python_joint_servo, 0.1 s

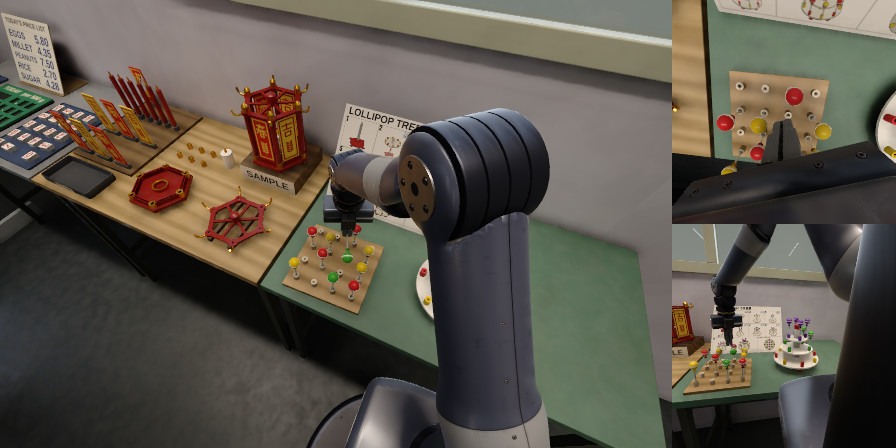R joints -44 45 80 -3 50 21, 433 354 130, 8 3 -100, 41 -91 1, 3. Torso joints 539. Base. Camera 8 186 757, 55 26 -80, 42 -91 0
arm.servo_j([-0.773, 0.793, 1.392, -0.046, 0.880, 0.374])
arm.gripper.move(0.003)
torso.move(0.539)
base.move(0.000, 0.000, 0.000)

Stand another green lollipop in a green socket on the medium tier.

arm.servo_j([-0.773, 0.777, 1.390, -0.046, 0.900, 0.373])
arm.gripper.move(0.000)
base.move(0.000, 0.000, 0.001)
